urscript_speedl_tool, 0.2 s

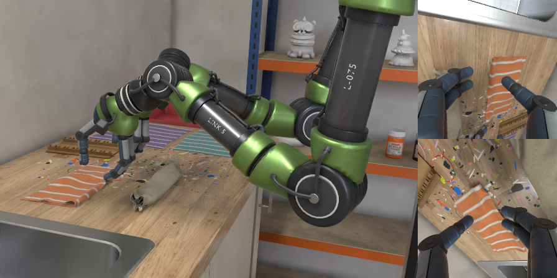R -190 331 1118, -31 94 10, 66 29 -69, 44, tips 0 -31 145, 12 30 146, -12 30 146. L -208 324 928, -34 93 10, -90 -36 25, 44, tips 0 31 146, 12 -30 147, -12 -30 146. Base. Camera 1330, 1 27 96, 100 -5 0

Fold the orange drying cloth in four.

speedl(in_tool([-0.069, -0.015, 0.001, -0.19, 0.16, 0.64]), a=5) # right
rq_move(164) # right
set_thumb([0.000, 0.000, 0.000]) # right
set_index([0.000, 0.000, 0.000]) # right
set_middle([0.000, 0.000, 0.000]) # right
speedl(in_tool([0.012, -0.019, -0.042, 0.18, -0.03, -0.01]), a=5) # left
rq_move(164) # left
set_thumb([0.000, 0.000, 0.000]) # left
set_index([0.000, 0.000, 0.000]) # left
set_middle([0.000, 0.000, 0.000]) # left
set_base([0.000, 0.000, 0.00])
